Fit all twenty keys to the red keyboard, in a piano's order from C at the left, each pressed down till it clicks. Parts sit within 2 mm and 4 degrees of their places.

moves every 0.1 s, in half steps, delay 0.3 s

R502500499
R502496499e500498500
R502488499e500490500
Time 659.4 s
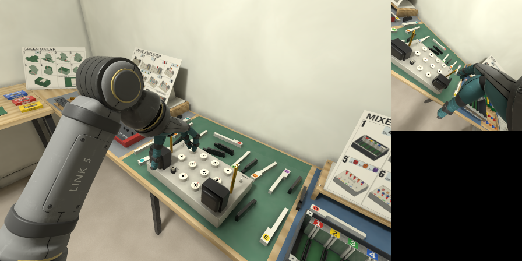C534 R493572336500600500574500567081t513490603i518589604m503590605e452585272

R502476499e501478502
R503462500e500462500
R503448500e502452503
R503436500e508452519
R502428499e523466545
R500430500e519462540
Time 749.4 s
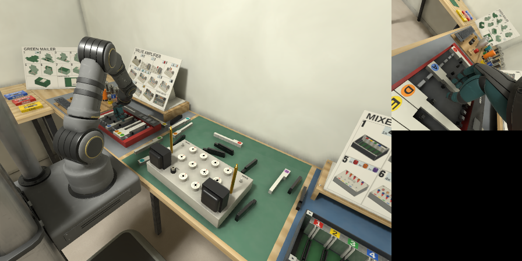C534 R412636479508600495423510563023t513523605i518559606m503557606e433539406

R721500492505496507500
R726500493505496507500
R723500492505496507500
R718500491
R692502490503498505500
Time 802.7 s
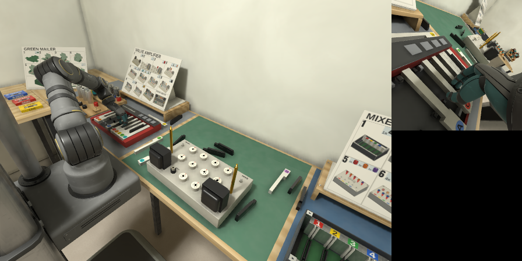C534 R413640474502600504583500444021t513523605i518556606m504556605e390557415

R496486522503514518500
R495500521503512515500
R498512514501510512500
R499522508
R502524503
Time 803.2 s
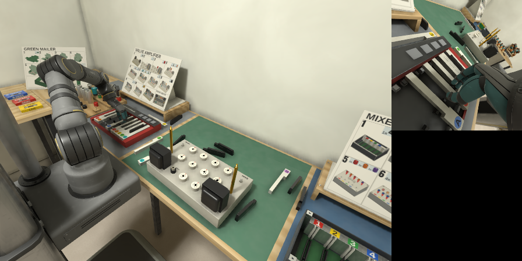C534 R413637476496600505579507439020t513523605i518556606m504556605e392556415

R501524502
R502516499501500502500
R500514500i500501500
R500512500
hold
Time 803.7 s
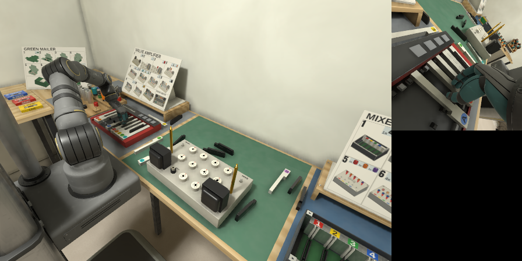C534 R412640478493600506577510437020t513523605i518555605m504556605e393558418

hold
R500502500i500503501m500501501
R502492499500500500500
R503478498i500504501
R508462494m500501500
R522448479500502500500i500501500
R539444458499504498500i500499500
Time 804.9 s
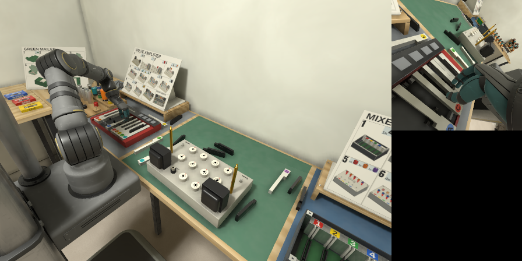C534 R419631471494600506575509435022t513523605i518557606m504557605e395551413

R646500333493516493500
R639500341491514494500
R625504356492514496500
R599520384495510496500
R571538417496508498500
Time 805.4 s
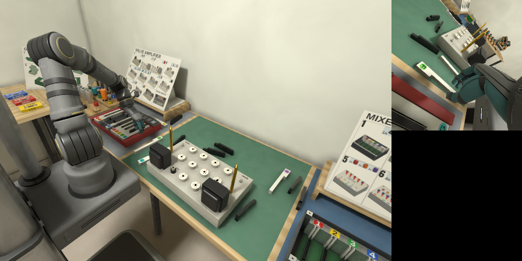C534 R442630445497600503570504429021t513523605i518557606m504556605e404536399

R544550451
R524550475
R510536490
R505520497
R502508499
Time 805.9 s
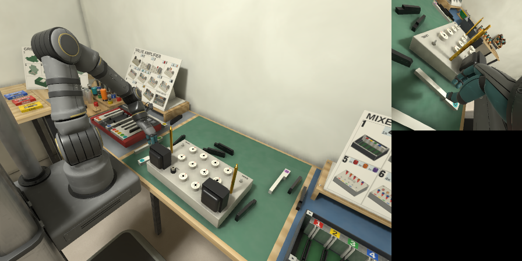C534 R461635423499600500565501424021t513523605i518557606m504556605e412532394

hold
hold
hold
R502518499
R502534499
R502548499500498500500
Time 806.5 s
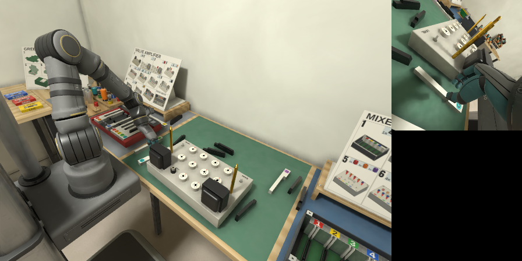C534 R461639422500600500565500424021t513523605i518557606m504556605e410535398

R500548500
R502540499
R502528499
R502516499
hold
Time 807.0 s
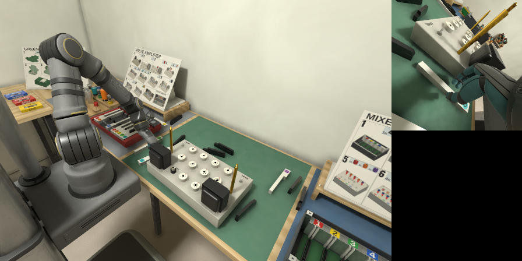C534 R461645422500600500565500424021t513523605i518557606m504556605e409538403

hold
hold
hold
Rt501512499i500494500m500492500
hold
Ri500493500
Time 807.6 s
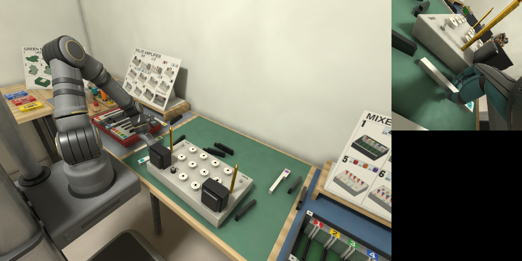C534 R461649422500600500565500424021t513523605i518557606m504556605e408540406

Rt500508499i500492499m500495499
Rt500513497i500491498m500493497
Rt500515496i500489497m500491496
Rt499518495m500490496
Rt499521493m501489495
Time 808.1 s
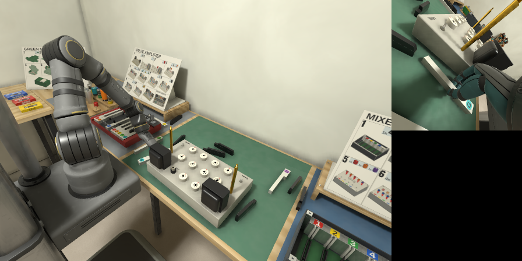C534 R461648422500600500565500424008t514530605i518551606m503550606e408540406

Rt499521492m501488494
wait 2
R503488500
R500468503
R489430513
R473400527500498500500
R446398556500494500500
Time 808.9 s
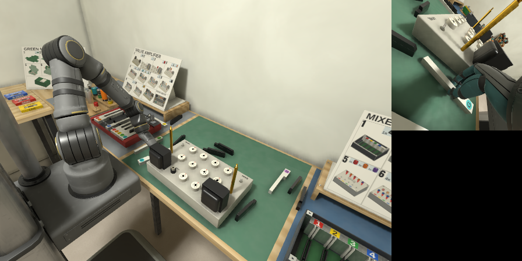C534 R461648422500600500565500424007t513530606i519550607m503549606e408540406

R419414585500490500500
R389446616500486500500e457514506
R367470637500484500500
R354488647500482500500
R349498650501482502500
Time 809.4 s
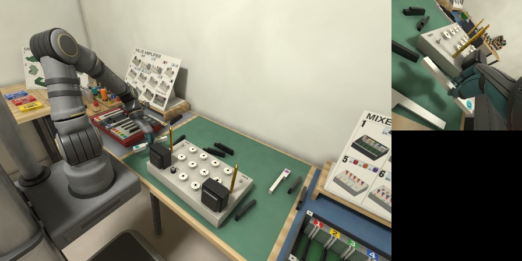C534 R457634427500600500567500425007t513530606i519550607m503549606e410533395

R348502651501482502500
R350504652502482503500
R354504647502484503500
R365504638502484503500
R388504612501488502500
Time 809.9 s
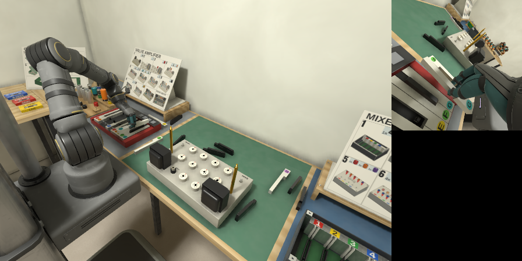C534 R429629456501600500575500434007t513530606i519550607m503549606e397543404

R416508585501490502500
R448518552
R474526529
R491524511501498502500
hold
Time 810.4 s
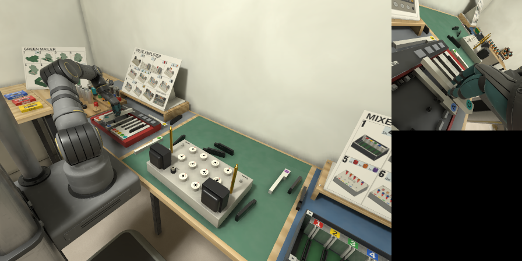C534 R404630481500600501581500441007t513530606i519550607m503549606e391562419

hold
hold
hold
hold
hold
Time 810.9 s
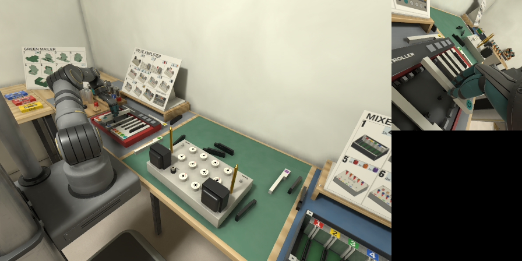C534 R400633485500600501582501442007t513530606i519550607m503549606e391568422

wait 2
R503508500
R502520499503500500500
R502528499
R502530499
R502526499
R502524499
R502518499
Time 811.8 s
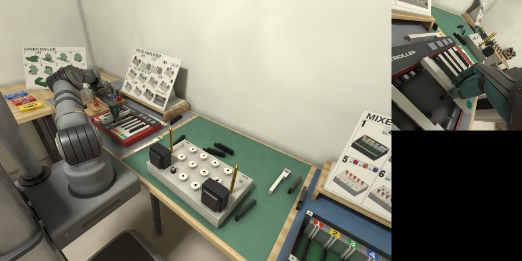C534 R400636485500600502582501443007t513530606i519550607m503549606e391568422

R502512499
hold
hold
hold
hold
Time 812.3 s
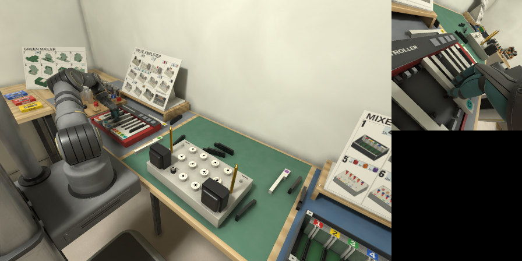C534 R400640485500600502582502443007t513530606i519550607m503549606e390570422

hold
Rt498503499i499495499m500499500
Rt500499500i500499500m500499500
Ri500501500m500501500
Rt500500499i500502500m500501500
Rt500499499i500503499m500502499
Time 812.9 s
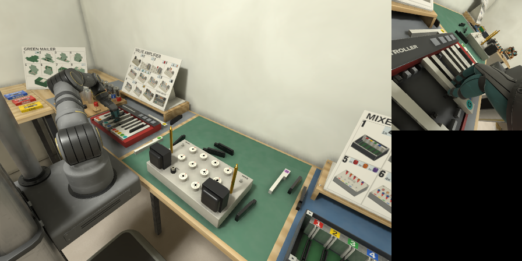C534 R400640485500600502582502443008t513530606i519551607m503549606e390570423

Rt500498500i500503500m500503500
Rt500492499i500506499m500508499
Rt500494499i499504499m501506499
Rt499497499i499501499m501502499
hold
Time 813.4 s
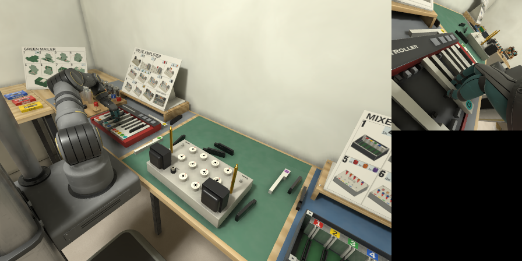C534 R400640485499600502582502443012t513527605i519553606m502551606e390570423

hold
Rt500501500i500499500m500499500
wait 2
R503492500
R503480500502502503500
R500474507503506508500
R499478516505510511500
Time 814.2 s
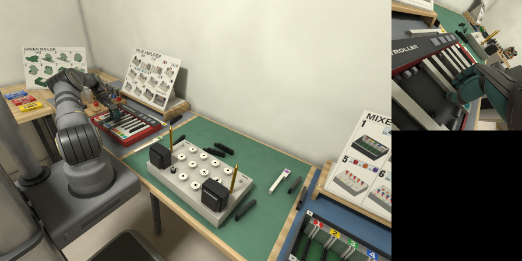C534 R400640485499600502582502443020t513523604i518556606m503556605e390570423

R497488520507512513500
R497502520505510511500
R498512514504508509500
R500518510
R501520504
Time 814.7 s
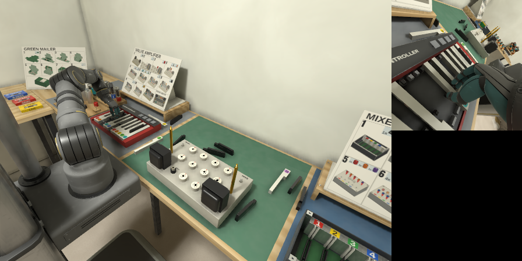C534 R400637487495600505579507439020t513523604i518556606m503556605e392569423

R501520502
R502516499500500500500
hold
hold
hold
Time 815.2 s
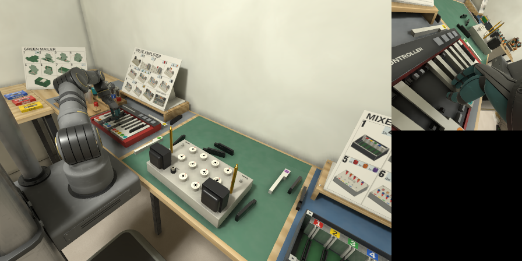C534 R399640489492599507577511437020t513523604i518555605m503556605e394571425

R500502500t500499500i500503501m500501501
R503492500500500500500
R503478500i500504501
R508460497
R519430489i500501500
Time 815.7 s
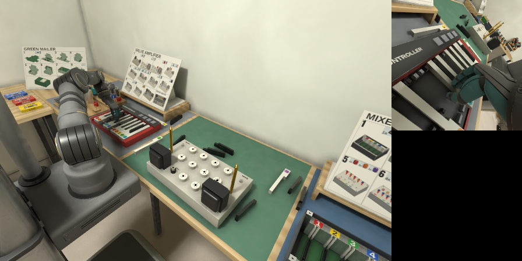C534 R399640488493600507577510437020t513523604i518554605m503556605e394572425

R541410478i500499500
R574416459502500499500
R610440441502502496500
R642468423
R661486412501502494500e528412440
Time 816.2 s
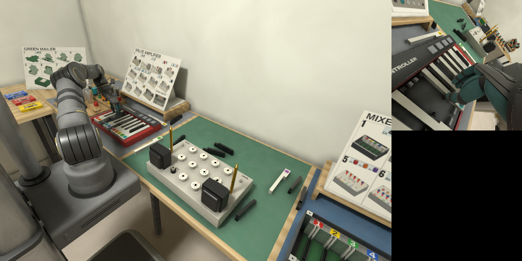C534 R401632488493599507577510437022t513522604i518557606m503556606e394566423

R672494406501502494500
R676498403503502493500
R678500402503502493500
R678502402503502493500
R678502402501502494500
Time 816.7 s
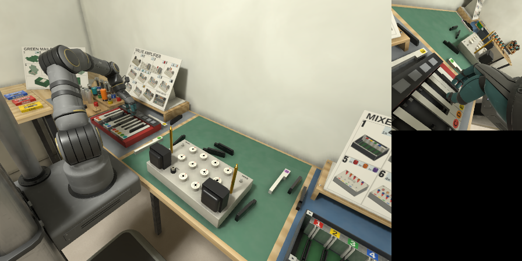C534 R430624473495600509576509436022t513522604i518556606m503556606e399548412

R678500402501502494500
R678500402501502494500
R678500402501502492500
R676500403501502492500
R676498403501502492500
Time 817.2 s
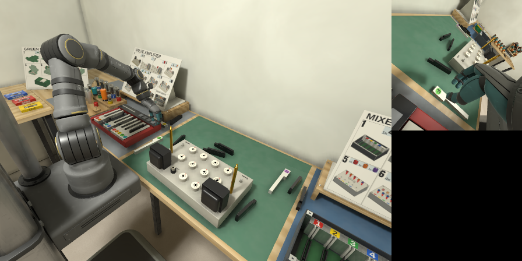C534 R460624456499599510576508435022t513522604i518556606m503556606e409538404

R678498405503502493500
R678498405503502493500
R679498403503502493500
R679500403503502493500
R679500403503502493500
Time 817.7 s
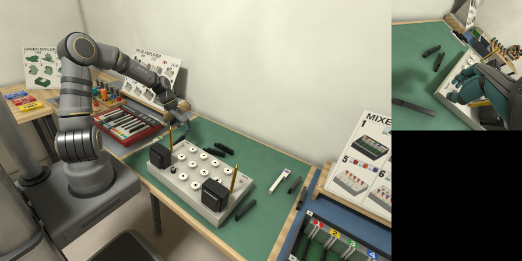C534 R493624438503599511575505435022t513522604i518556606m503556606e420537404

R679500403503502493500
R679500403503502493500
R679500403503502493500
R679500403503502493500
R678500405504502492500
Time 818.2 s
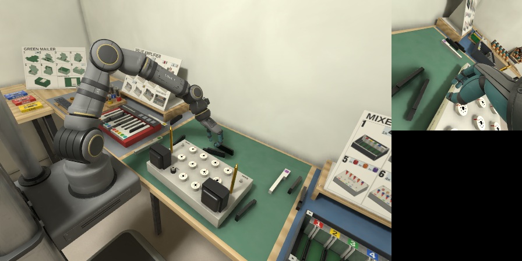C534 R531624418506599513574504433022t513522604i518556606m503556606e437541407

R678500405504502492500
R674502407504502492500
R662508413503502493500
R643520425503502493500
R607552443
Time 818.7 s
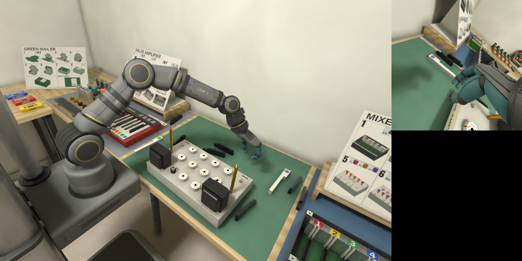C534 R564624400511598514574502432022t513522604i518556606m503556606e461552403

R571584461
R539590482
R518578494
R507548500
hold
